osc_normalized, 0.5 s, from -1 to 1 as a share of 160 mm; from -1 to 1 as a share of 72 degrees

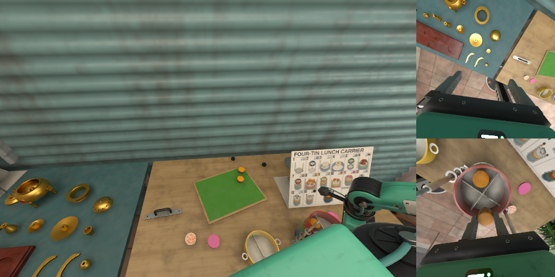R 161 -552 186, -18 -12 -98, 53 -85 0, 37. L 548 403 502, 0 0 -100, 0 -100 0, 110. Base. Head -20 40. Camera 132 -29 789, 72 -26 -64, -34 -94 0

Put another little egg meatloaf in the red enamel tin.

[0.003, -0.004, -0.245, 0.002, 0.007, 0.000, 0.50, 0.003, -0.002, -0.001, 0.000, 0.000, 0.000, -1.00, 0.000, 0.000, 0.000, 0.000, 0.000]
